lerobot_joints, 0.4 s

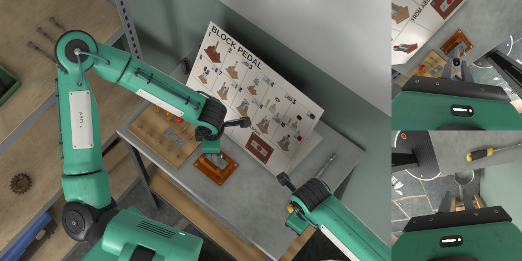R joints 122 41 -110 127 -69 78 -11, 425 -145 204, -1 1 -100, 100 0 -1, 29. L joints -49 141 47 126 109 -61 18, 455 185 145, 0 0 -100, -79 -61 0, 23. Torso joints 604. Base. Camera -24 -319 1857, 26 31 -91, 65 -75 -7
{"right_j1.pos": 121.9, "right_j2.pos": 41.4, "right_j3.pos": -109.9, "right_j4.pos": 127.2, "right_j5.pos": -69.1, "right_j6.pos": 77.6, "right_j7.pos": -10.8, "right_grip.pos": 26, "left_j1.pos": -48.8, "left_j2.pos": 141.5, "left_j3.pos": 46.7, "left_j4.pos": 125.7, "left_j5.pos": 109.3, "left_j6.pos": -61.3, "left_j7.pos": 17.8, "left_grip.pos": 21, "t1.pos": 604.1, "forward.pos": 0.0, "left.pos": 0.0, "turn_left.pos": 0.0}

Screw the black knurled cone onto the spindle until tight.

{"right_j1.pos": 121.8, "right_j2.pos": 41.4, "right_j3.pos": -110.0, "right_j4.pos": 127.3, "right_j5.pos": -69.3, "right_j6.pos": 77.5, "right_j7.pos": -10.7, "right_grip.pos": 26, "left_j1.pos": -48.0, "left_j2.pos": 142.3, "left_j3.pos": 45.3, "left_j4.pos": 125.8, "left_j5.pos": 109.8, "left_j6.pos": -60.1, "left_j7.pos": 66.9, "left_grip.pos": 21, "t1.pos": 605.2, "forward.pos": 0.2, "left.pos": 0.0, "turn_left.pos": 0.0}
